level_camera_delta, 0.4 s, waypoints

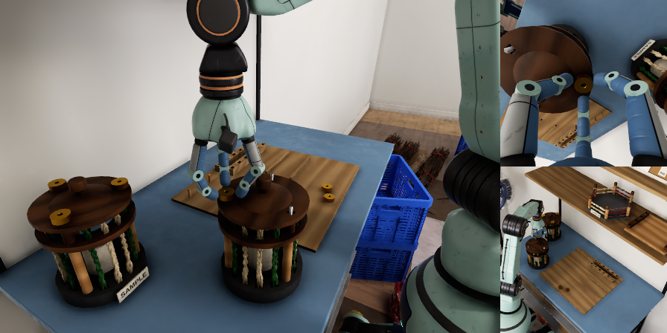R -39 255 417, 0 100 0, -93 0 37, 33, tips 0 -25 147, 22 12 147, -21 12 147. Base. Camera 1258, 0 47 88, 100 0 0

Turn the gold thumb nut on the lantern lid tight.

R500500500500390500500i500500500m500500500 B500500500
